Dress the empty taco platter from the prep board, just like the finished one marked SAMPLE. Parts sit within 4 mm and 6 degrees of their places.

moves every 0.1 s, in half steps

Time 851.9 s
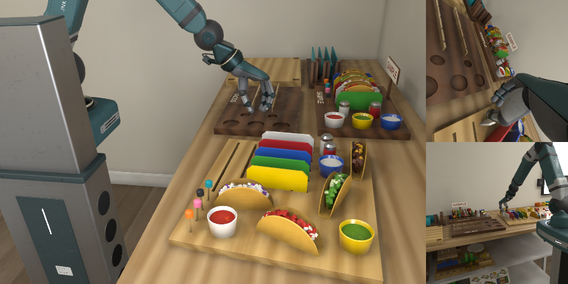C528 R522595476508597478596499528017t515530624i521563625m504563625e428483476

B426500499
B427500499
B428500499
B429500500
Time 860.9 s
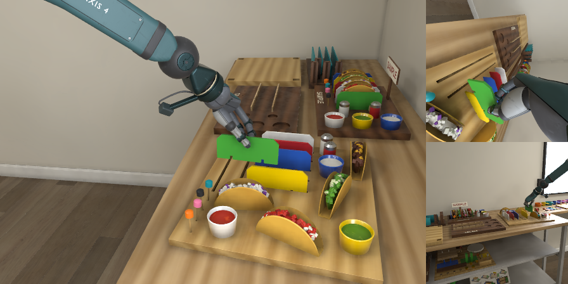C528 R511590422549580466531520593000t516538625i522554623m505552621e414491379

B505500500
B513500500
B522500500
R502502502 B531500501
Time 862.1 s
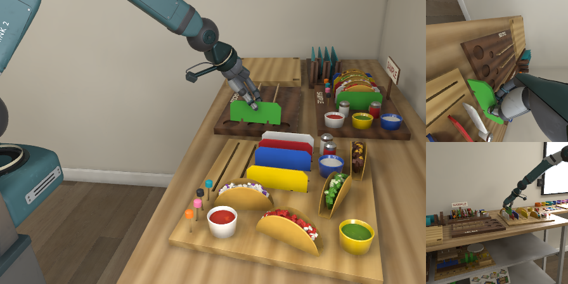C528 R521590472550580467530520593000t516538625i522554623m505552621e424491432

B567500501
B565500501
B562500502
B558500501
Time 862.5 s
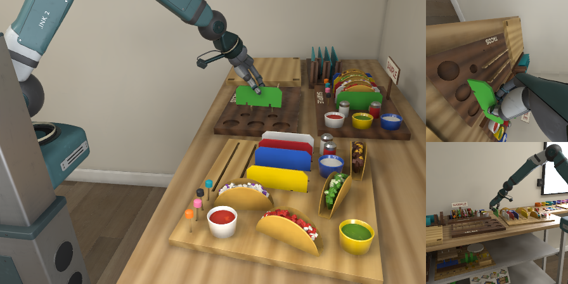C528 R527590505550580467530520593000t516538625i522554623m505552621e430491461

B552500501
B545500501
B538500501
B530500501
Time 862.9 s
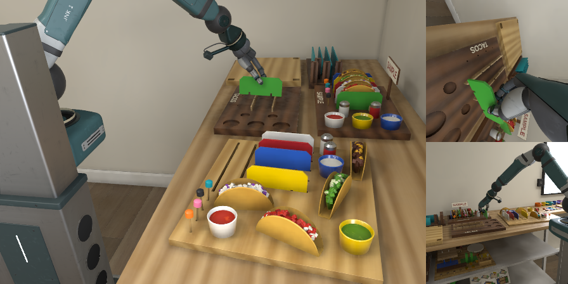C528 R530590523550580467530520593000t516538625i522554623m505552621e434491481

B521500500
B512500500
hold
hold
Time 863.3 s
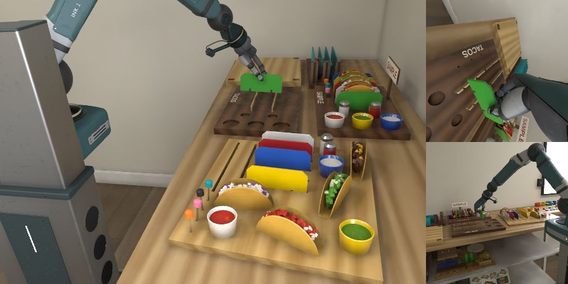C528 R532590532550580467530520593000t516538625i522554623m505552621e435491487

hold
hold
hold
hold
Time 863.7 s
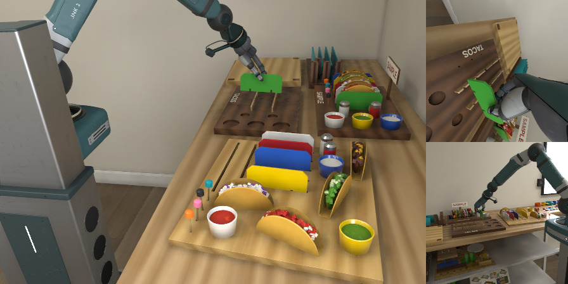C528 R532590531550580467530520593000t516538625i522554623m505552621e435491487

R500510500
R502522502500498498500
R505532505
R505540505498498498500
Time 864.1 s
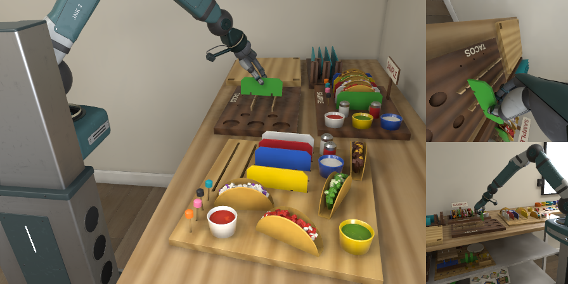C528 R532594532551580467529520594000t516538625i522554623m505552621e437493488

R504536503498498498500
R502524502498498498500
R500512502
hold
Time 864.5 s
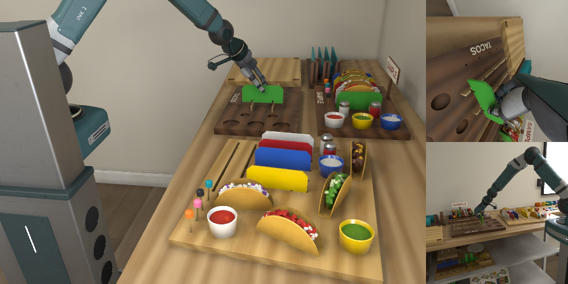C528 R533600532552579468528520594000t516538625i522554623m505552621e440495490

R500500500
hold
R500500500
R500504500
R500508500500500498500
R500510500
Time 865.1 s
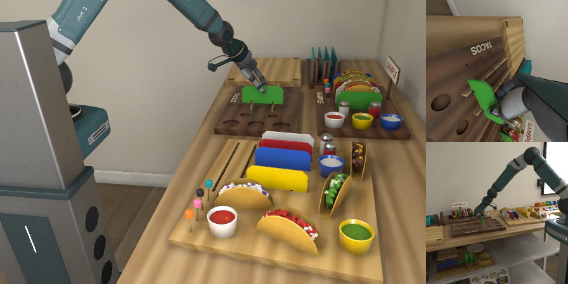C528 R533601532553579468528520594000t516538625i522554623m505552621e440496490

R500510500
R500512500
R500514500
R500516500
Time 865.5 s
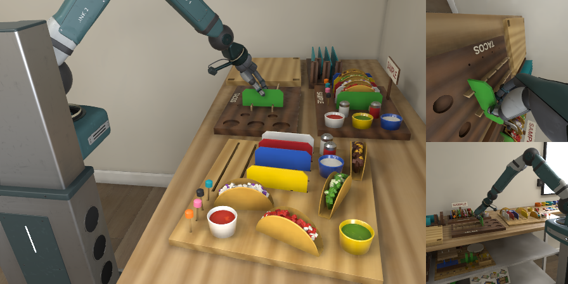C528 R533604532553578468528519594000t516538625i522554623m505552621e441497490

R500514500
R500510500
R500506500
hold
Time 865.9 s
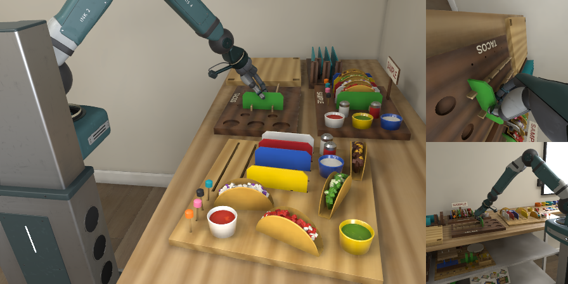C528 R533606532553578468528520594000t516538625i522554623m505552621e442498491

hold
Rt499504499i499495498m500495497
Rt500501499i500498499m500498499
Rt500499500i500501500m500501500
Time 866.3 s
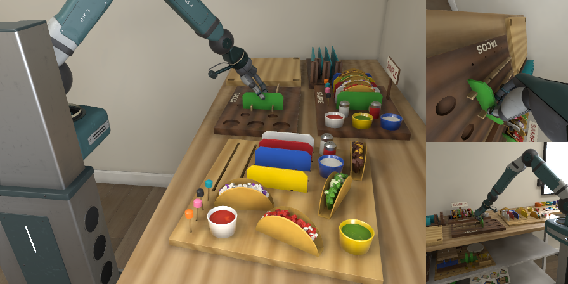C528 R533606532553578468528520594001t516536625i521553623m505551620e442498491

Rt500498500i501504501m500504501
R500492500t500497500i500506501m500506501
R500482500t500491499i500510501m500510502
R500470500t500494499i499507501m500508503
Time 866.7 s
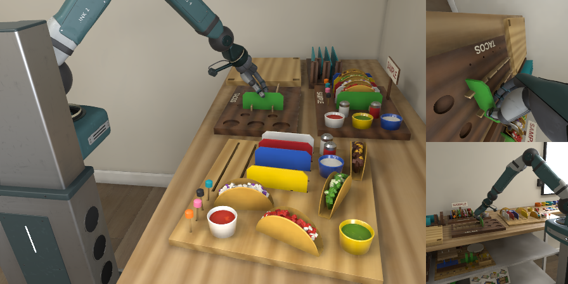C528 R533603532553578468528520594015t516531625i522562624m505560622e441497491

R500462498
R512460492502504498500i500501501m500503502
R526462480503506496500
R547468465503508492500
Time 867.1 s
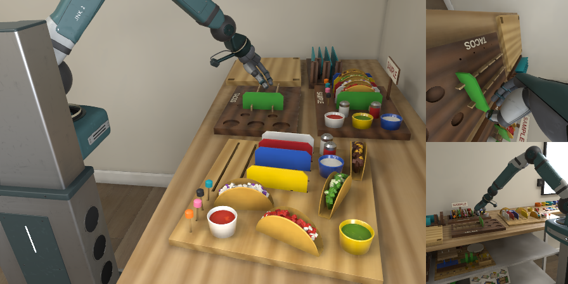C528 R536596530553578467531518593020t516529624i521564625m504564625e439494488

R560480456504510489500
R561502452504512489500
R554522457504510490500
R540528470501506492500
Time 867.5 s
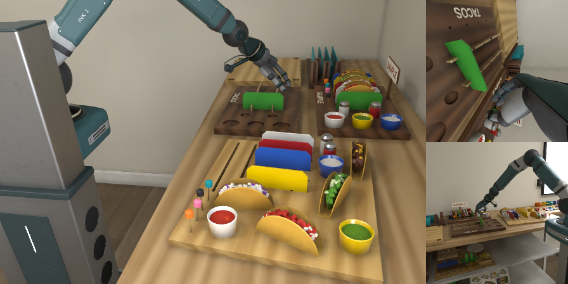C528 R549595521556575465539513591020t516529624i522564625m504564625e444498485

R523524482501504496500
R510510492500502498500
hold
R498500498
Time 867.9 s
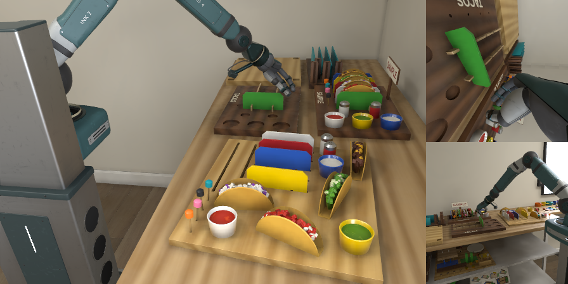C528 R552598518557574465541512590020t516529624i522564625m504564625e447500485

hold
hold
hold
B497500500
B487500500
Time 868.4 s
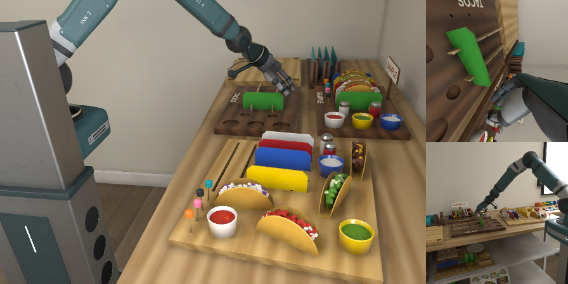C528 R552599518557574464541512590020t516529624i522564625m504564625e447500485

B474500501
B461500501
B452500501
B444500500
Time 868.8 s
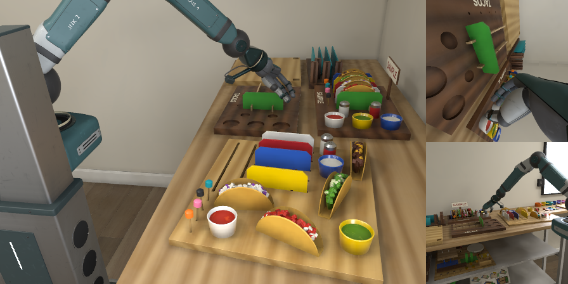C528 R548598503557574465541512591020t516529624i522564625m504564625e444500470

R500500500 B440500500
B439500501
B442500501
B447500501
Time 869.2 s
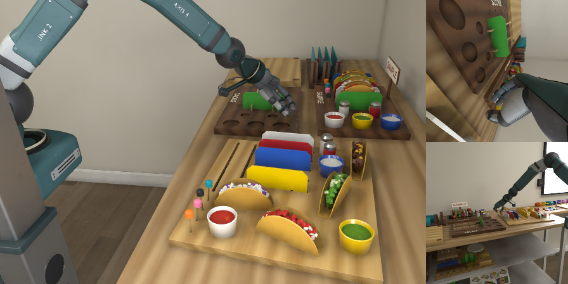C528 R543598477557574465541512591020t516529624i522564625m504564625e439500444

B456500501
B467500501
B479500500
hold
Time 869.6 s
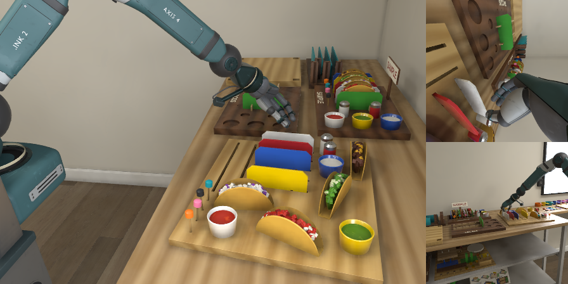C528 R540598463557574465540512591020t516529624i522564625m504564625e436500429

hold
hold
hold
hold
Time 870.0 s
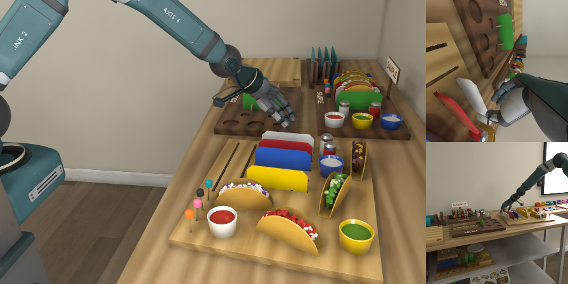C528 R540599462557574465540512591020t516529624i522564625m504564625e436500429

hold
hold
R500506500
R502512498
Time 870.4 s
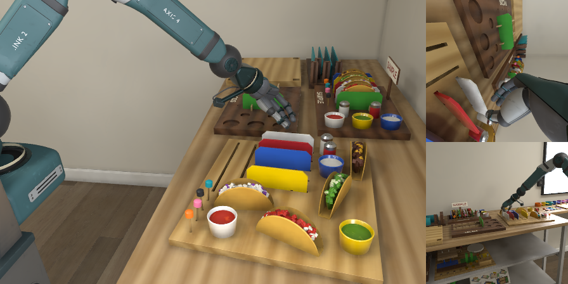C528 R540599462557574465540512591020t516529624i522564625m504564625e436500429

R502520500
R502526500
R502534500
R502536500
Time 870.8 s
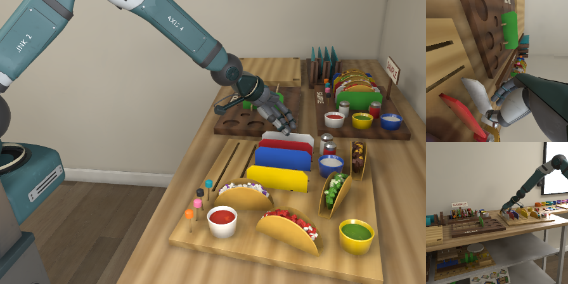C528 R541605462557574465541512591020t516529624i522564625m504564625e439503430

R500530500
R498520500
R498510500
hold
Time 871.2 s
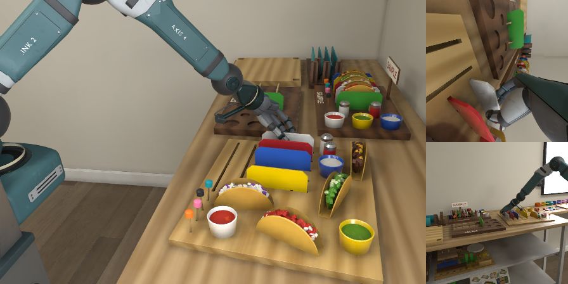C528 R541609462557574465541512591020t516529624i522564625m504564625e441505430

hold
R500500500
Rt500505501i500496500m499496501
Rt499505501i500493498m500492497
Rt500506500i500493498
